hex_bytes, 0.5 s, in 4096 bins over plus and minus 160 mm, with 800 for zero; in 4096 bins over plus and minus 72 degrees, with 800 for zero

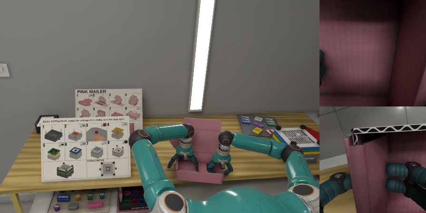R 333 933 995, -1 100 1, -100 -1 9, 24, tips 0 -18 127, 12 23 130, -12 23 130. L 152 928 1041, 0 100 1, -100 0 10, 126, tips 0 76 145, 12 -74 146, -12 -74 146. Base. Camera 944, 1 48 88, 100 -3 0

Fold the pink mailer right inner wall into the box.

800800800800800800EFD8008257E58007CE7E08007CE7ED80080080080080080010D80080080080080080080080F80A800800800
